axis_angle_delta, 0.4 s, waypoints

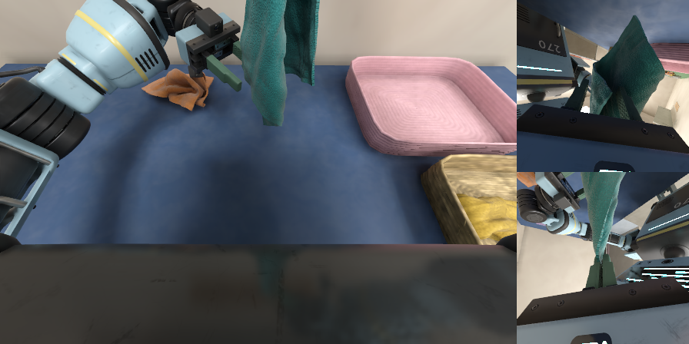R 514 -32 413, -39 70 -60, -76 -61 -22, 3. L 524 22 184, -64 -72 -26, 75 -66 0, 51. Base. Head 0 61. Camera 214 0 375, 48 0 -88, 0 -100 0

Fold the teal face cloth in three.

right position: 0.0 0.0 0.0; rotation: -0.12 -0.15 0.98 0.2; gripper: 0.0
left position: 0.3 -0.2 0.1; gripper: 0.8
base: 0.0 0.0 0.0
